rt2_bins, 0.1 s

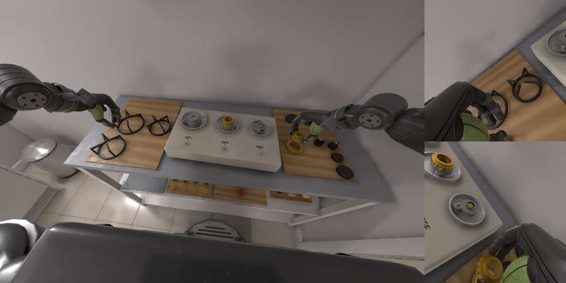R 465 -286 131, -1 1 -100, 92 40 -1, 37, tips 14 20 124, 23 72 125, 6 73 125, -10 42 56, -22 42 51. L 401 380 195, 0 0 -100, -100 -1 0, 13, tips 15 -33 124, 24 -61 125, 6 -61 125, -10 -40 66, -21 -39 59. Base. Camera 95 7 545, 59 6 -80, 10 -99 0

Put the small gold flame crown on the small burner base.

0 138 147 133 128 127 119 195 128 128 128 128 128 128 128 128 128 128 128 128 128 128 128 128 128 128 128 128 128 222 128 128 128 128 128 128 128 128 128 128 128 128 128 128 128 128 128 128
